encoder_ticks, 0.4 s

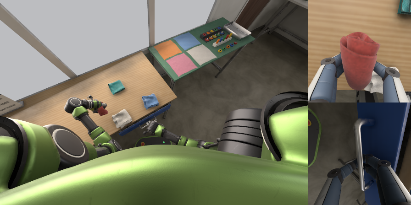R joints -56 -16 93 1 -78 29, 299 27 714, 56 27 -79, 71 35 62, 0, tips 0 -3 143, 12 3 145, -12 3 145. L joints 39 -3 110 42 -107 84, 415 390 887, 12 6 -99, 39 -92 -1, 16, tips 0 17 144, 12 -16 145, -12 -15 145. Torso joints 680. Base. Head -5 66. Camera 94 -4 1662, 40 -4 -91, -9 -100 0
1413,1862,3101,2057,1164,2383,0,0,-3,143,12,3,145,-12,3,145,2486,2010,3303,2529,834,3008,16,0,17,144,12,-16,145,-12,-15,145,680,0,0,2048,1991,2798

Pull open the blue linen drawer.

1306,1773,3168,2061,1186,2488,0,0,16,132,12,-11,137,-12,-13,137,2487,2009,3304,2529,834,3007,1,0,14,143,12,-12,144,-12,-13,144,681,0,0,2048,1992,2798
